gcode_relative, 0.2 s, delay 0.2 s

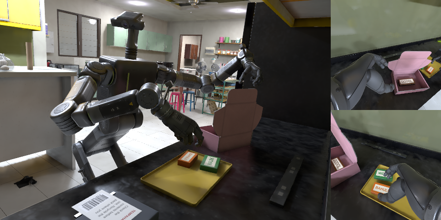R 566 -153 94, -13 52 -85, 97 24 0, 56, tips 15 12 125, 24 83 126, 7 82 126, -10 40 66, -21 39 60. L 538 366 282, -4 -67 -74, -100 5 0, 60, tips 15 -9 124, 24 -84 126, 6 -84 125, -10 -40 66, -21 -39 60. Base. Camera 999 -776 371, -65 73 -23, 73 68 8

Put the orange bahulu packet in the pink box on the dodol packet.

T1 G91 G1 X0.5 Y-0.5 Z0.0 A0.0 B0.0 C0.3 S55.6
